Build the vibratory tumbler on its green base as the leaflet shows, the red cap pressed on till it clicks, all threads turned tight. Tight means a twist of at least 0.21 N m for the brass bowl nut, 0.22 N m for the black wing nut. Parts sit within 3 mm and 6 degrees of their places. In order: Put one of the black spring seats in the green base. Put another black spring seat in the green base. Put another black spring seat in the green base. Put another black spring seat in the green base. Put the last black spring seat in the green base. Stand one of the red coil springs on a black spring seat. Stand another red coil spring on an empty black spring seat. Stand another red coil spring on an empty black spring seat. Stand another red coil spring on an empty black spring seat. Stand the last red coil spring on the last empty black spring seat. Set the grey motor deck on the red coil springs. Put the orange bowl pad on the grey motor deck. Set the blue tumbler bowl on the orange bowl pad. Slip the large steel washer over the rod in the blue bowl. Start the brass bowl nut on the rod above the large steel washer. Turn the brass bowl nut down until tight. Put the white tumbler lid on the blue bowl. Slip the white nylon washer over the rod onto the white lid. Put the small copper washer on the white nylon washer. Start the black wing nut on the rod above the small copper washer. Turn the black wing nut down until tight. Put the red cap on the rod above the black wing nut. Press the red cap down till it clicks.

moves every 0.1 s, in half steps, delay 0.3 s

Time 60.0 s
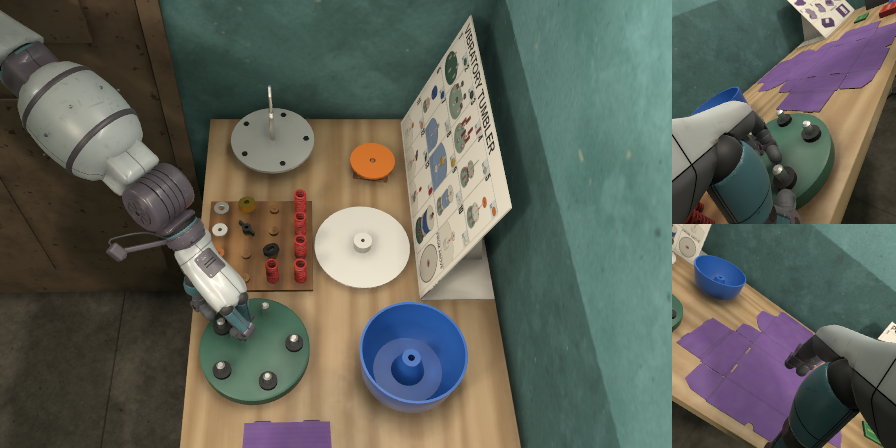C556 R447726273500600500600500507119t521486652i530630654m506630654e384727176 L462771374507598483421516560022t524472633i525412635m509446591e354679463

L500472500e496482505
L500472500m500500501
L500478500
L500488500
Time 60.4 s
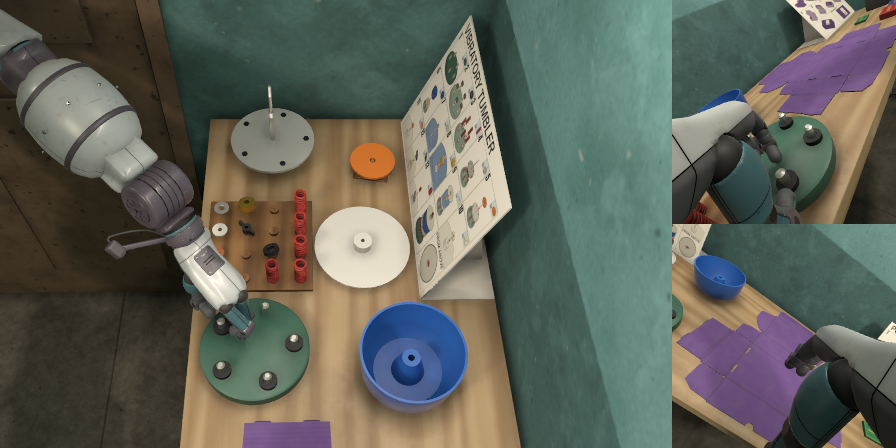C556 R447726273500600500600500507119t521486652i530630654m506630654e384727176 L462767374507598483421516559022t524472633i525412635m509446592e353677464

hold
hold
hold
L503498505500494500500t500499500i500501500
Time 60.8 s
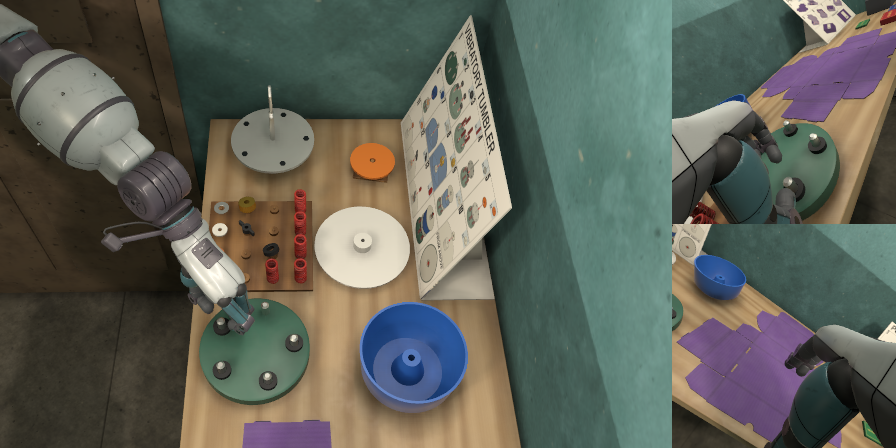C556 R447726273500600500600500507119t521486652i530630654m506630654e383727176 L462763374507598483421516560022t524472633i525412635m509446593e352676464

L505498512499486502500
L508496521498476506500
L512494529498468508500
L515492532496464505500
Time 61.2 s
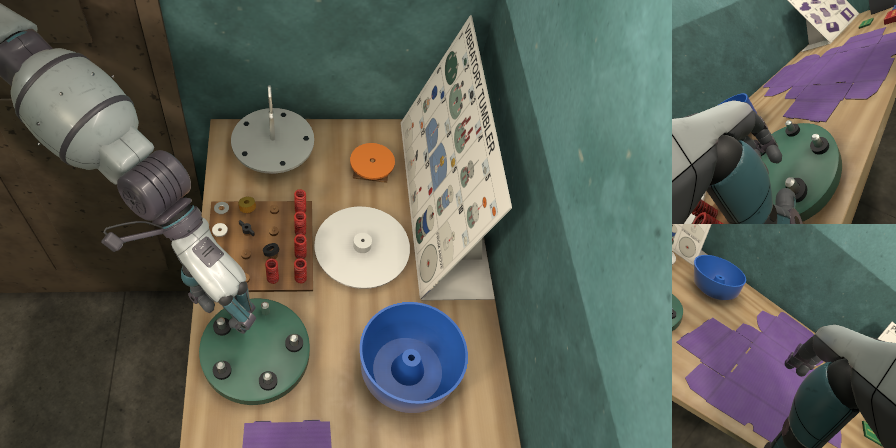C556 R447726273500600500600500507119t521486652i530630654m506630654e383727176 L462763375508598483418516556021t524471633i525413635m509446593e352676464

L513494533496462505500
L513494533498462506500
L513494533498464506500
L515492532496464505500
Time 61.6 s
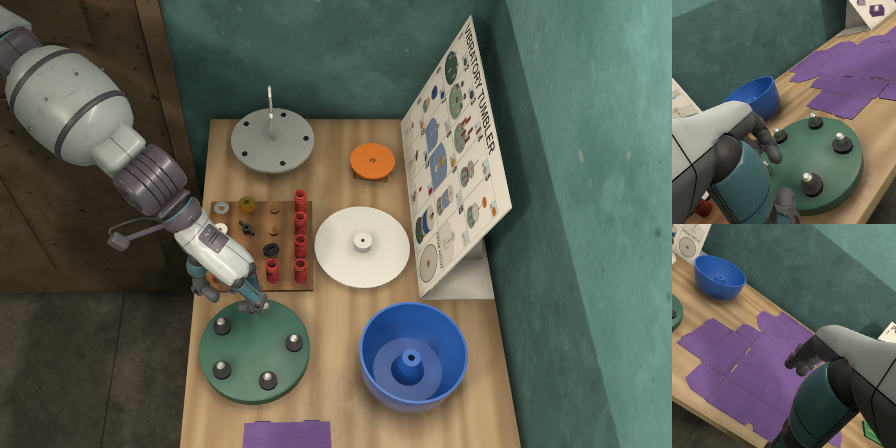C556 R447726273500600500600500507119t521486652i530630654m506630654e383727176 L465761382507598482406513533021t524471633i525413635m509446593e349677465

L515494532496462505500
L515494534496462505500e500500500
L513494533494462505500
L513492533494464505500
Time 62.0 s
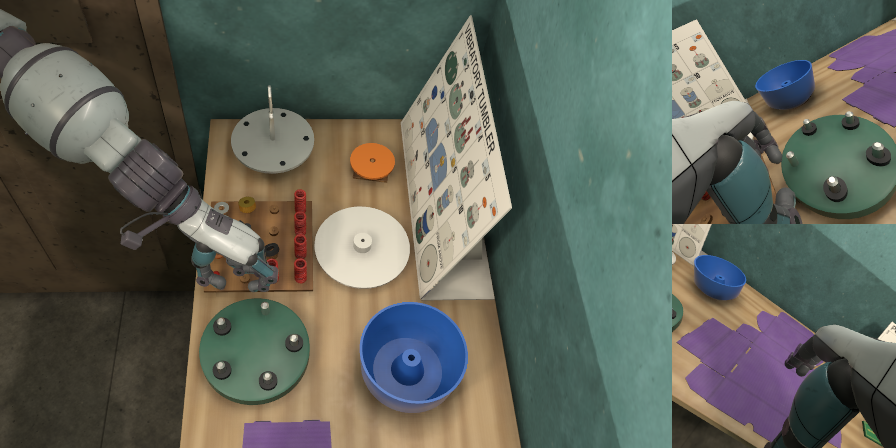C556 R447726273500600500600500507119t521486652i530630654m506630654e383727176 L468760389508598481401509506021t524471633i525413635m509446593e347678465

L512496531494464505500
L513496531495462503500
L513500533495462503500
L513504533494464505500
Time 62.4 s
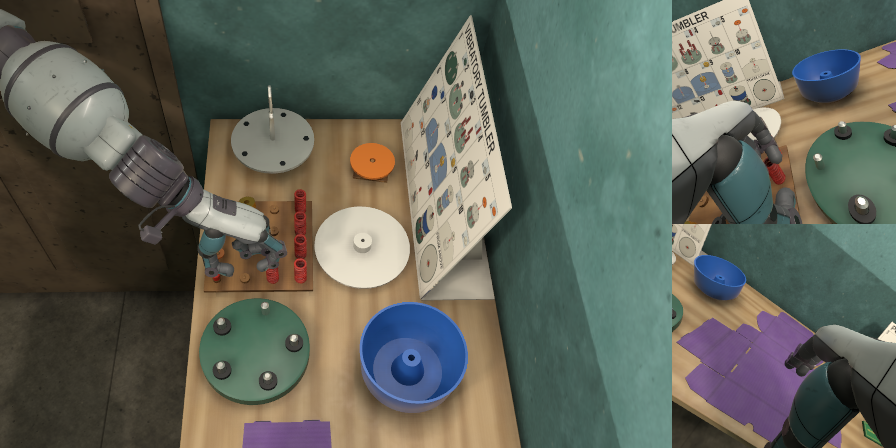C556 R447726273500600500600500507119t521486652i530630654m506630654e383727176 L471758396510597478403505478021t524471633i525413635m509446593e347679465

L513506531493464504500
L513510531493462502500
L513514533496462501500
L513514533496464501500e512510493
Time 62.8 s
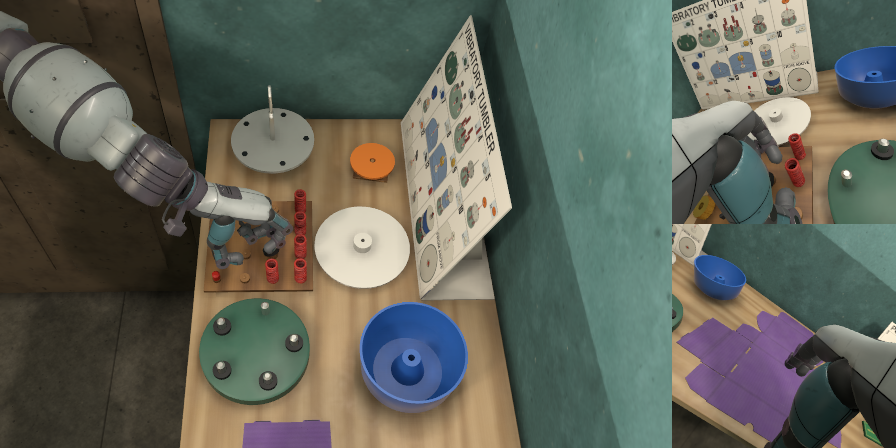C556 R447726273500600500600500507119t521486652i530630654m506630654e383727176 L474759403514596476412500452021t524471633i525413635m509446593e348681464

L512514531494466500500e512508493
L511512526494468500500e512510493
L509510524496472501500
L507514519496478499500
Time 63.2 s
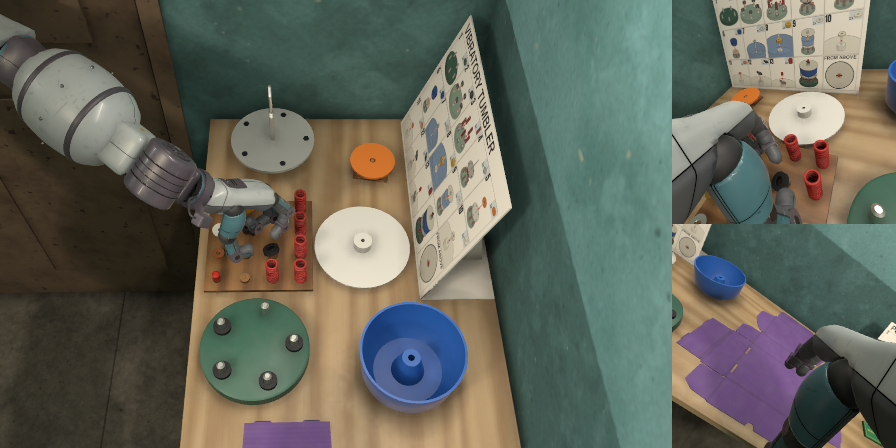C556 R447726273500600500600500507119t521486652i530630654m506630654e383726176 L477762410520595475428497430021t524471633i525413635m509446593e350683463

L504520514498482499500
L502524507500490500500
L503522503500496500500
hold
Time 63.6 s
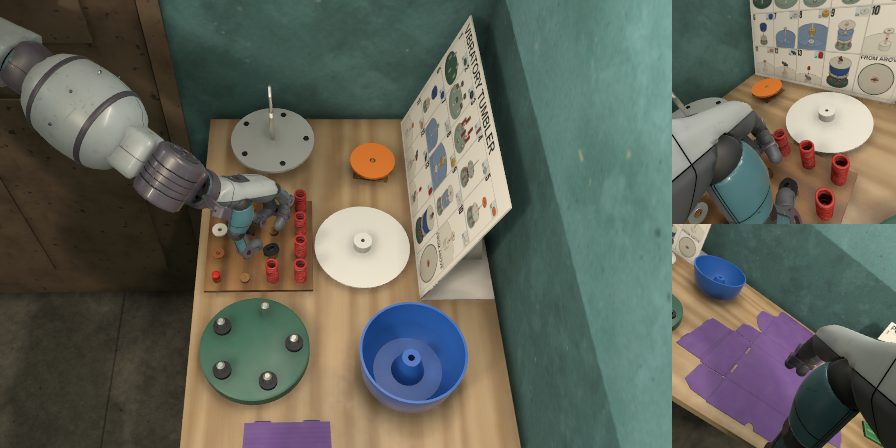C556 R447726273500600500600500507119t521486652i530630654m506630654e384727176 L478765414524594476441494419021t524471633i525413635m509446593e351686462

L500504500
hold
hold
L500510500
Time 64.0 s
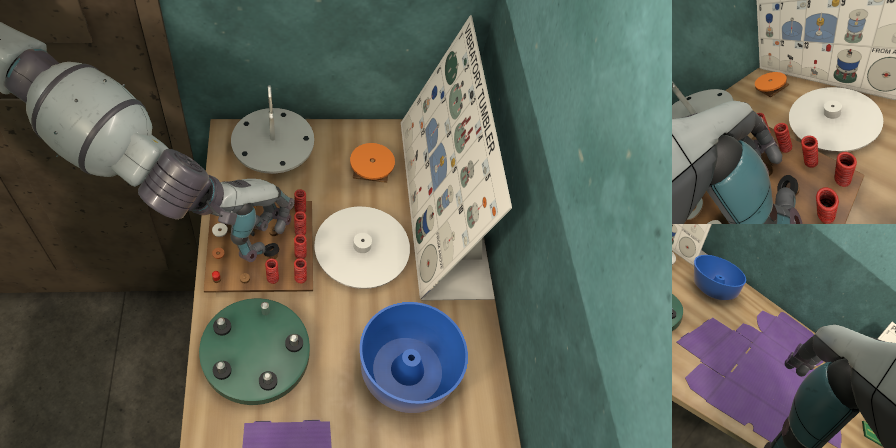C556 R447726273500600500600500507119t521486652i530630654m506630654e384727176 L479768415525594476443494418021t524471633i525413635m509446593e352687461

L500522500
L498528499
L498524499499500502500
L500520500
L500514500
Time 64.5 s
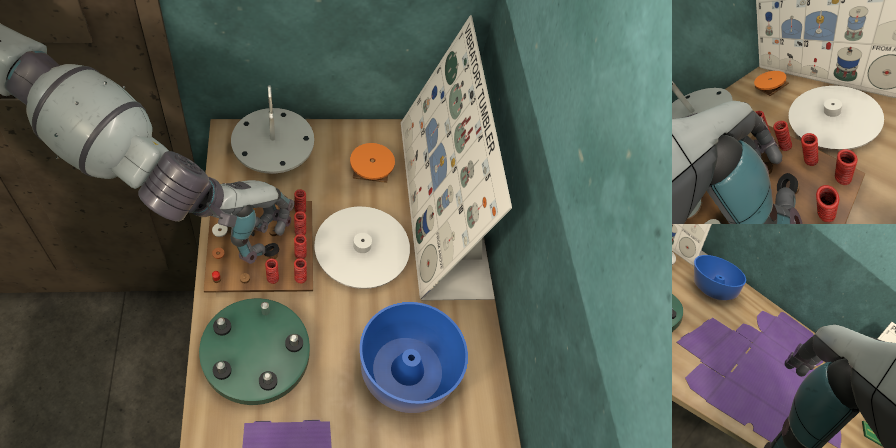C556 R447726273500600500600500507119t521486652i530630654m506630654e383727176 L479771415525594476443494418021t524471633i525413635m509446593e352689461

L500508500
hold
hold
hold
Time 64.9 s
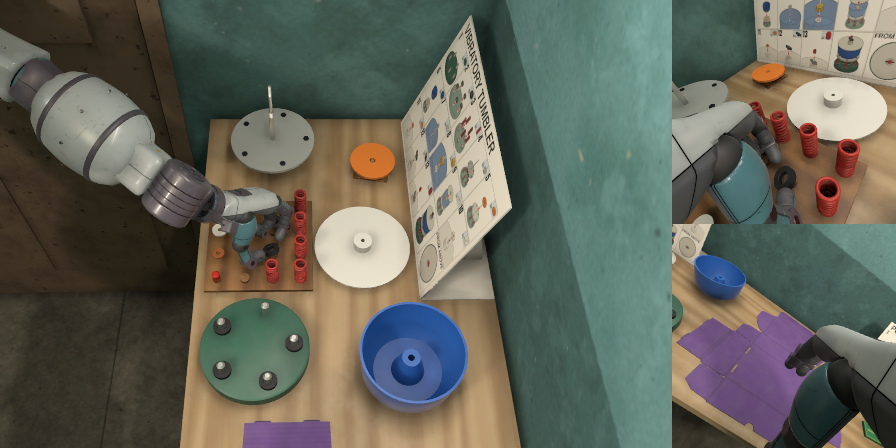C556 R447726273500600500600500507119t521486652i530630654m506630654e384727176 L479774415524594476443493418021t524471633i525413635m509446593e353690460

Lt500497500i501504500
Lt500495500i501505500
Li501505500
Li500505500
Lt500498500i500505500
Lt500503500i500505500
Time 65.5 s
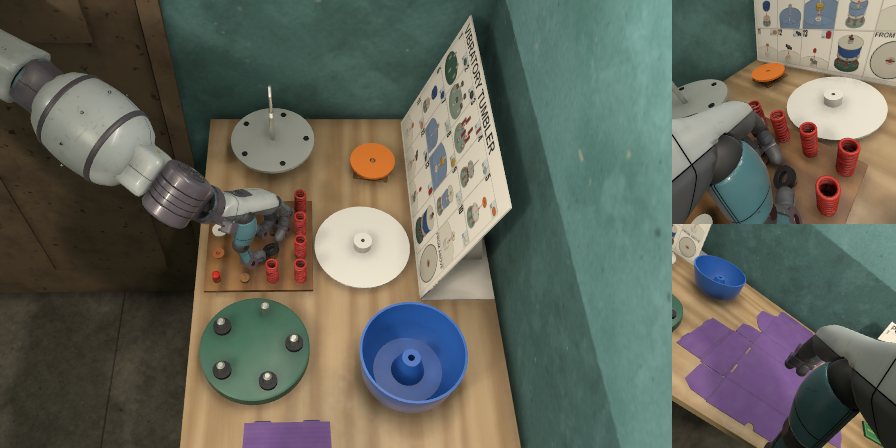C556 R447726273500600500600500507119t521486652i530630654m506630654e383727176 L479774415524594476443493418016t524468633i526417635m509446593e353690460

Lt500502500i500501500
Lt500499499i500502499m500500498
Lm500501496
Lt500496499i501503499
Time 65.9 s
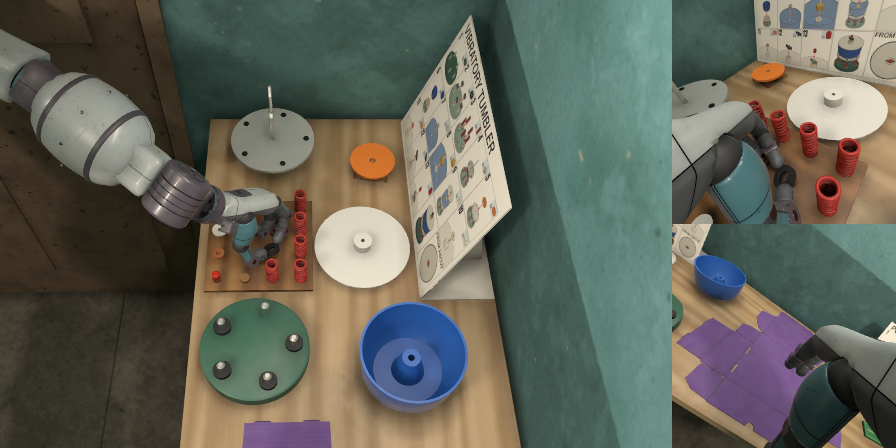C556 R447726273500600500600500507119t521486652i530630654m506630654e383727176 L479774415524594476443493418013t524468634i526422636m509446593e353690460

Lm500500496
Li501504499m500500496
L500498500t500497500m500500496
L500492500t500497499m500500496
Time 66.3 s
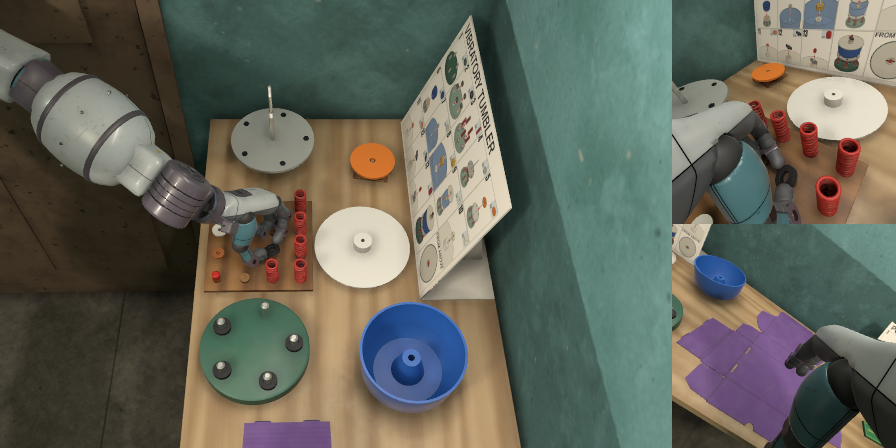C556 R447726273500600500600500507119t521486652i530630654m506630654e383727176 L479774415524594476443493418010t524466633i526423635m509447589e353690460

L500478500m500500496
L500460500e498480508
L500450500m500499498e500474508
L501446498
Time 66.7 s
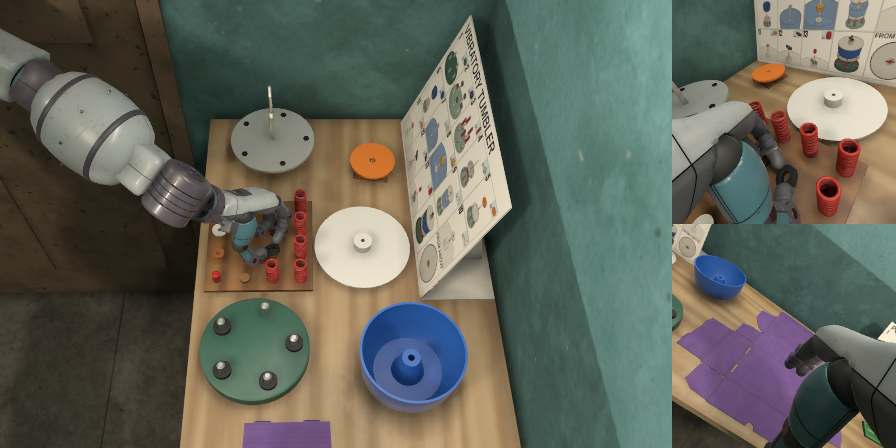C556 R447726273500600500600500507119t521486652i530630654m506630654e383727176 L479773415524594476443493418010t524465633i527423636m509446584e352690460

L500454500
L500466500
L500480500
hold
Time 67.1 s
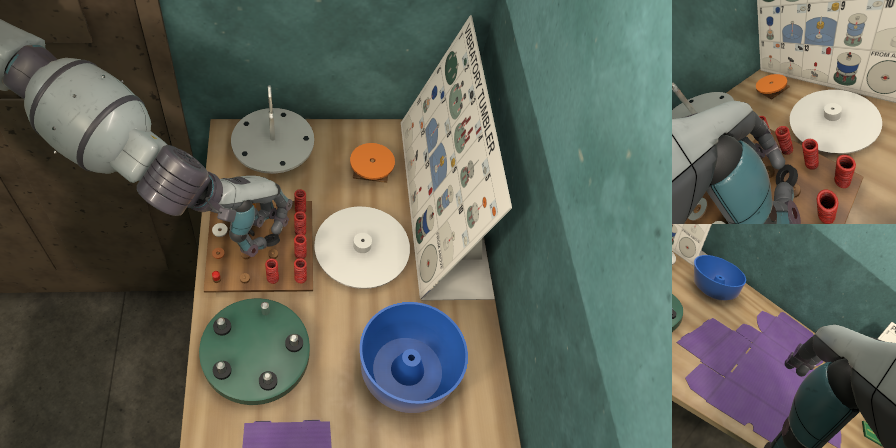C556 R447726273500600500600500507119t521486652i530630654m506630654e383727176 L479763414524594476443494418010t525465633i527423636m509445582e352685462

L500498500
hold
hold
L502500492504504501500
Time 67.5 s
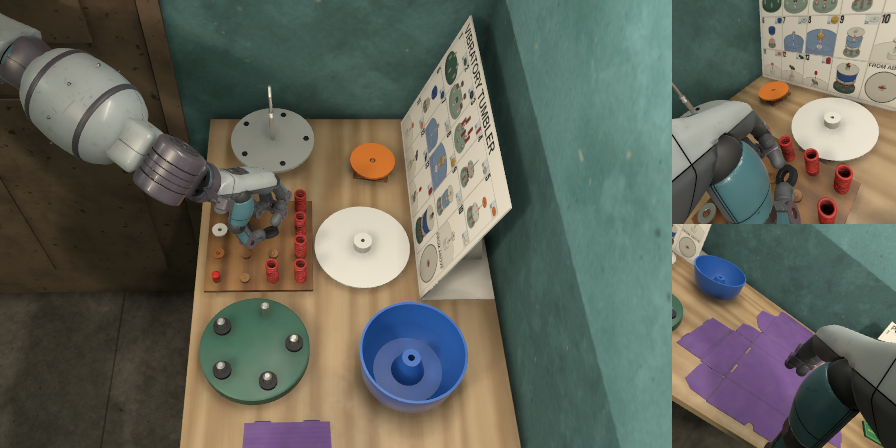C556 R447726273500600500600500507119t521486652i530630654m506630654e383727176 L478759415524594476443493418010t525465633i527423636m509445582e351684462

L501498484507510504500
L501498469513518506500
L503498461519524508500
L503498455520526508500
L503496451520526508500e534502485
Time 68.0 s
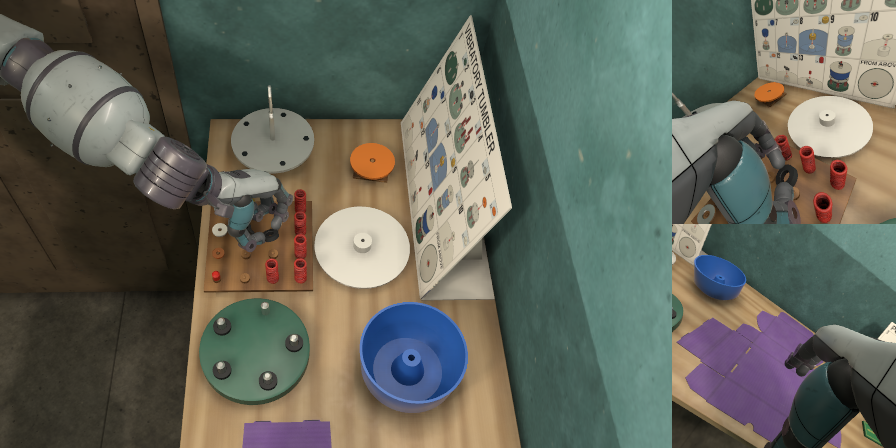C556 R447726273500600500600500507119t521486652i530630654m506630654e384727176 L479759411520596479437496422010t525465633i527423636m509445582e353685462

L500498452520526508500e534500485
L500498452521528506500e532504485
L500502452522528505500e530506484
L500502452520528504500
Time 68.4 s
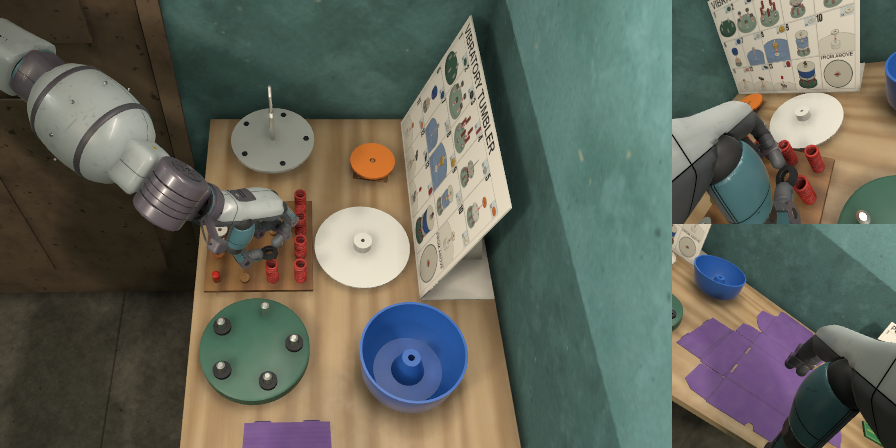C556 R447726273500600500600500507119t521486652i530630654m506630654e383726176 L479758402511599491424503436010t525465633i527423636m509445582e360685458

L502502453520526502500
L499506454520524502500
L500506458517522499500
L500504466515520498500
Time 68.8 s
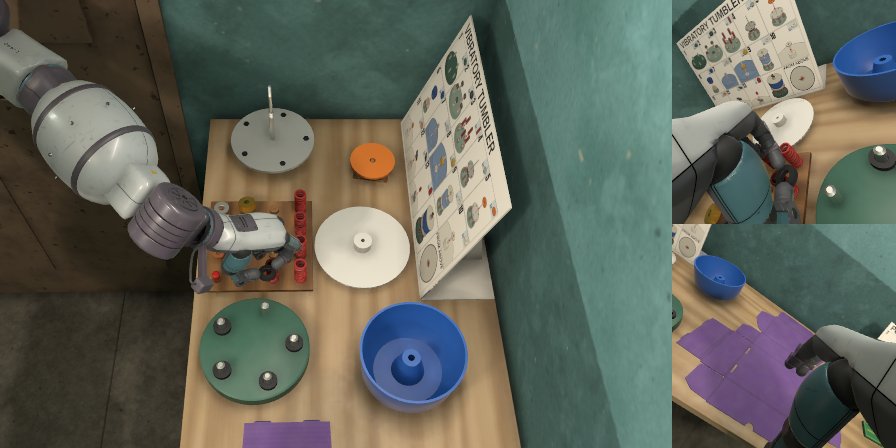C556 R447726273500600500600500507119t521486652i530630654m506630654e383726176 L479759392508600505412509453010t525465633i527423636m509445582e366687455

L498506472513516500500
L498506479511512499500
L500508487506508500500
L500514492
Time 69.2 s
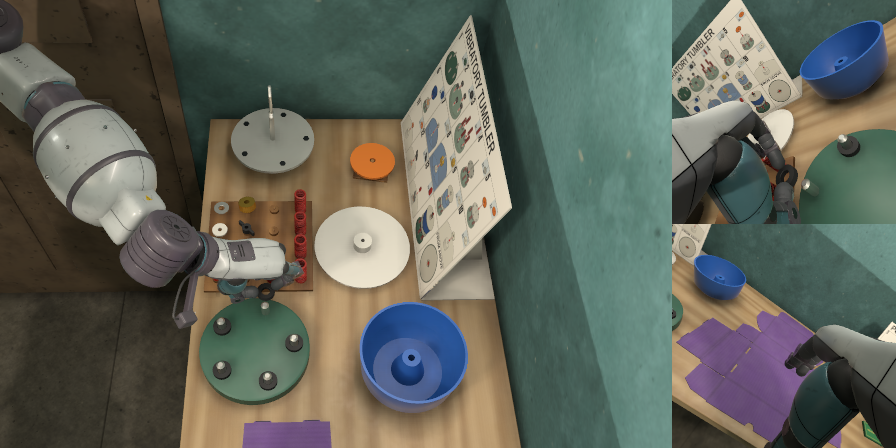C556 R447726273500600500600500507119t521486652i530630654m506630654e383726176 L479760385509598516406514468010t525465633i527423636m509445582e370689452

L501510496500502500500
hold
hold
hold
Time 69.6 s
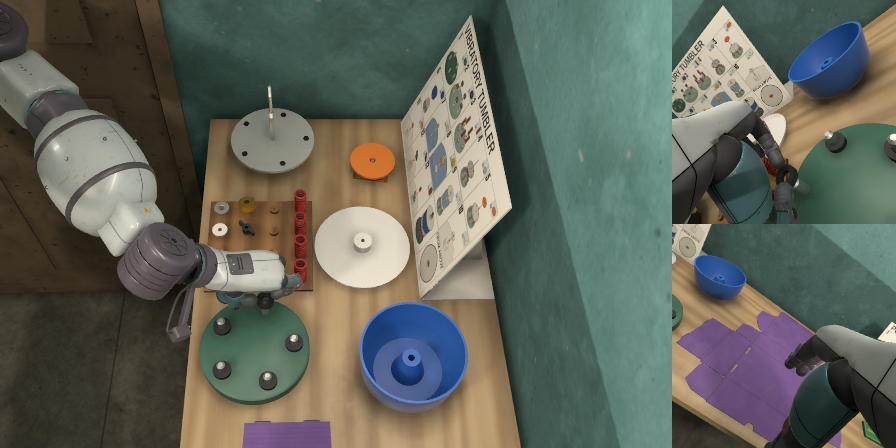C556 R447726273500600500600500507119t521486652i530630654m506630654e383727176 L479762383510598518405515472010t525465633i527423636m509445582e371690451

L498504501
L496510501e502498501
L498514499e502500499
L500516500e501504496
L500522500e501508496
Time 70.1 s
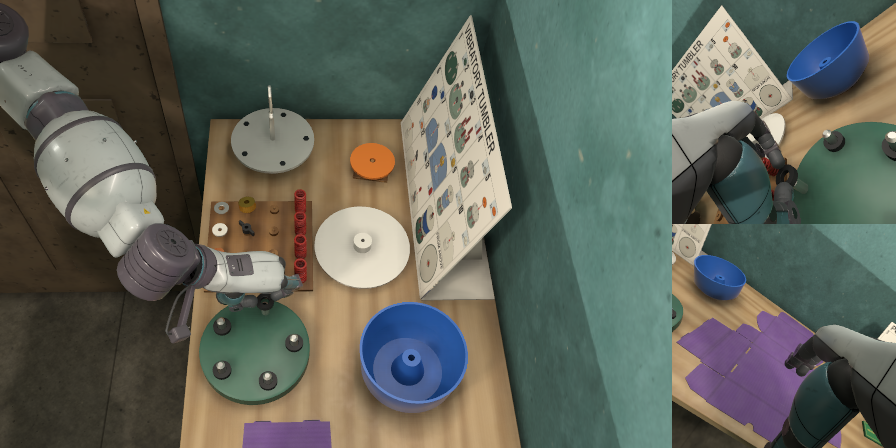C556 R447726273500600500600500507119t521486652i530630654m506630654e383727176 L478763383510598518405515472010t525465633i527423636m509445582e371690451

L498530499
L500528500i500505498m500499499
L500518500t501498500
L500510500
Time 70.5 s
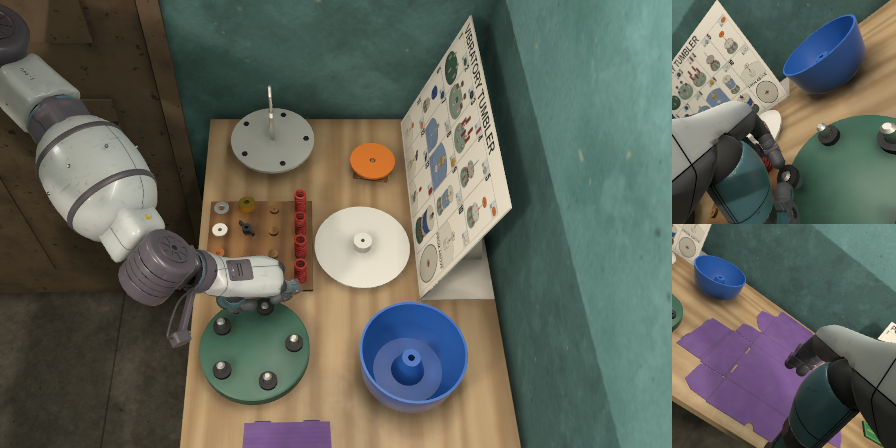C556 R447726273500600500600500507119t521486652i530630654m506630654e383727176 L478768383510598518405515472009t524464633i527423636m509445582e372692451

hold
hold
hold
Li501504498
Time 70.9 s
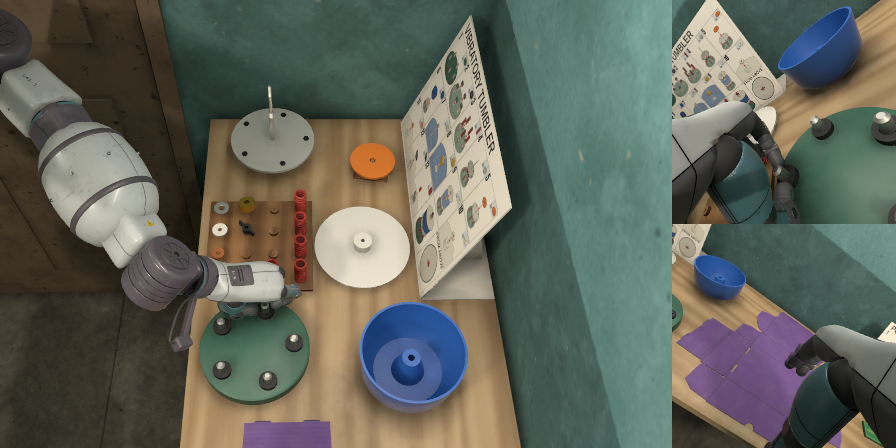C556 R447726273500600500600500507119t521486652i530630654m506630654e384727176 L478770383510598518405515472010t524464633i526423636m509444581e372693450

Lt500499500i500501500
Lt500501500i500499500
hold
Lt500502500i500499500
Lt500502500i500498500
Lt500503500i499496500m500500501
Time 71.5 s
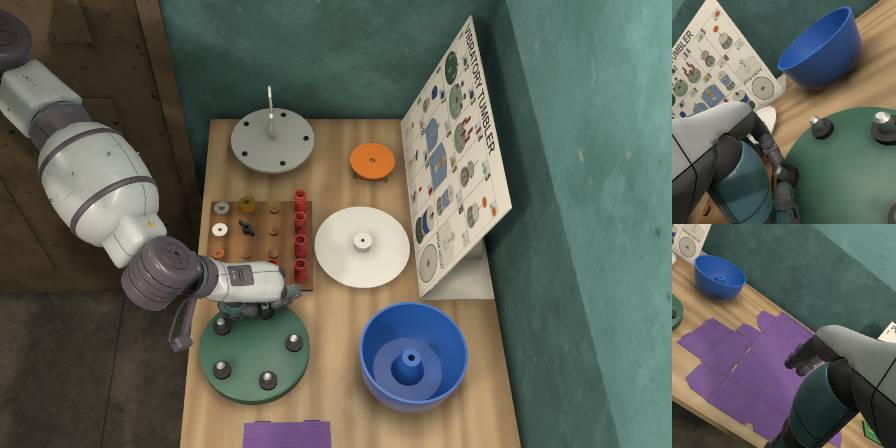C556 R447726273500600500600500507119t521486652i530630654m506630654e384727176 L478770383510598518405515473011t524465633i526422636m509444581e372693450

Lt500506500i499492499m500501506
Lt500506500i499492499m500501509
Lt500503500m500501509
hold
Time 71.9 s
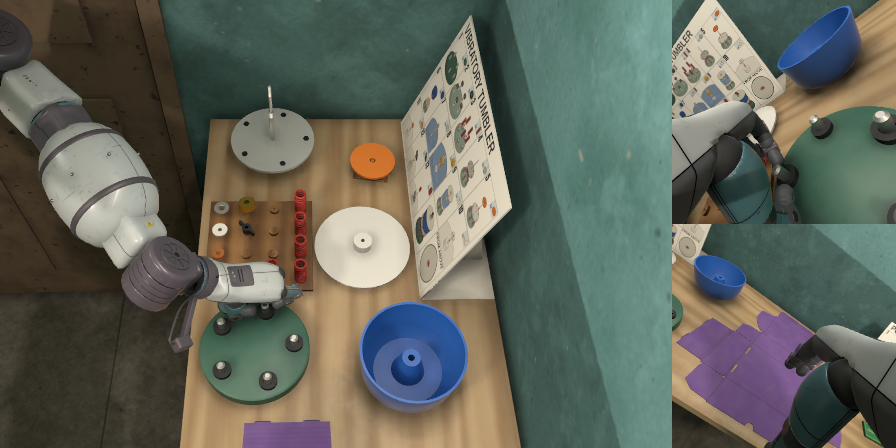C556 R447726273500600500600500507119t521486652i530630654m506630654e384727176 L478770383510598518405515472017t524469633i526418636m509445582e372693450

Lm500500503
L500498500
L500484500m500500501
L500466500
L500454500
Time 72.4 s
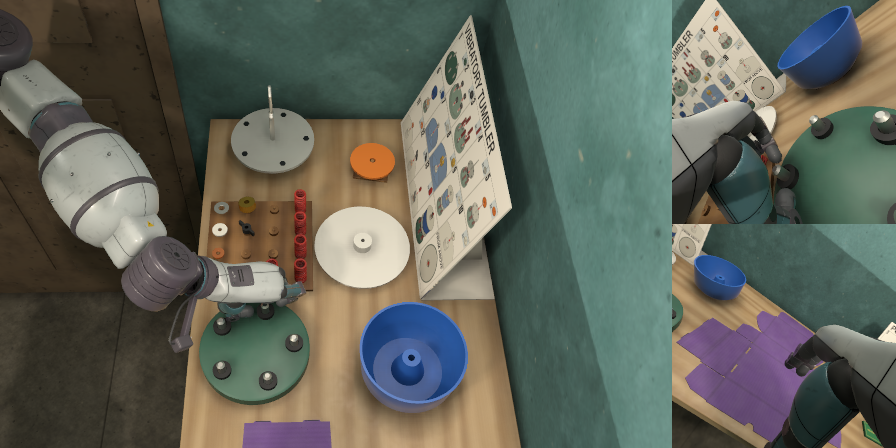C556 R447726273500600500600500507119t521486652i530630654m506630654e384727176 L478770383510598518405515472022t524472633i525412635m509446592e372693450

L500450500m500500501e502476507
L500458500
L500472500
L500488500
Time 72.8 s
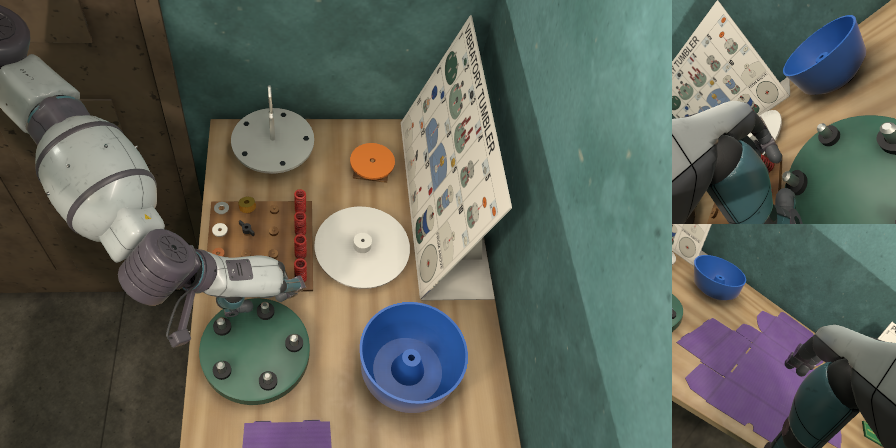C556 R447726273500600500600500507119t521486652i530630654m506630654e384727176 L478763383511598518405515472022t524472633i525412635m509446592e371690452

hold
hold
hold
Lt500500502i500498503
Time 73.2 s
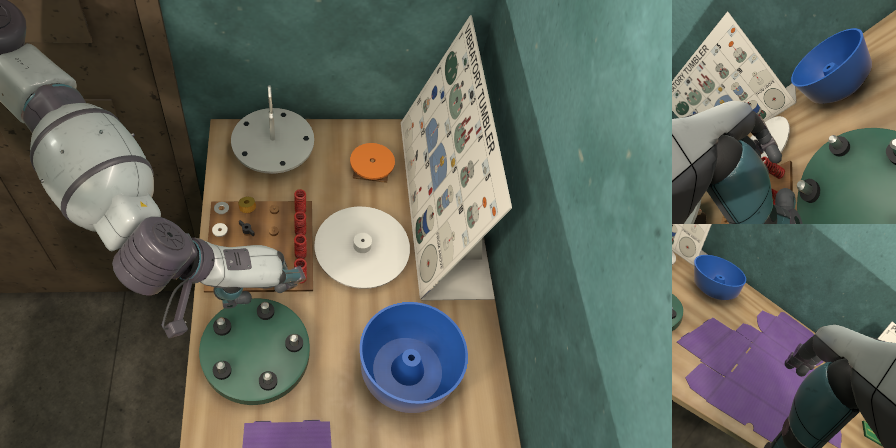C556 R447726273500600500600500507119t521486652i530630654m506630654e383727176 L478757383510598518405515472022t524472633i525412635m509446593e371688452

Lt501507510i498490512
Lt501522519i497475519
Lt501534517i497467514
Lt498534508i499474505
Lt496521501i500487500
Li500493499
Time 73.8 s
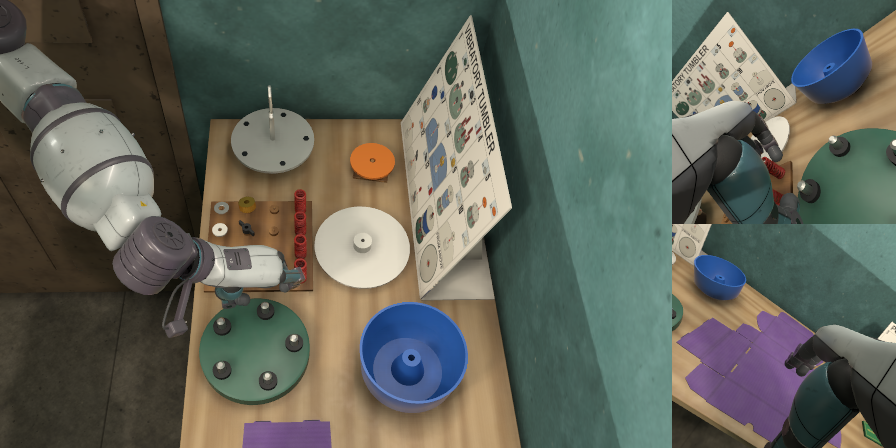C556 R447726273500600500600500507119t521486652i530630654m506630654e383727176 L478758383510598518405515472046t525486648i522393652m509446593e371688452

Lt498503499
hold
L501494502500502500500t500493501i500503501
L501482504500506500500t500489502i500506502
